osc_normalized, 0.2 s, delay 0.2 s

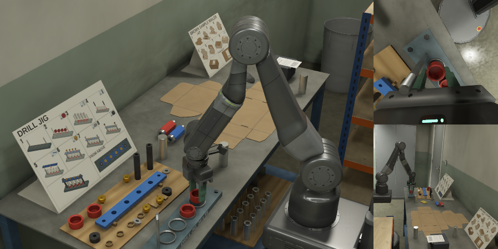R 413 81 61, -1 0 -100, -87 50 1, 45. Base. Camera -214 1256 1147, 42 -74 -53, -87 -49 0

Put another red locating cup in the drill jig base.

[0.006, 0.003, -0.037, 0.000, 0.000, 0.000, 0.42, 0.000, 0.000, 0.000]
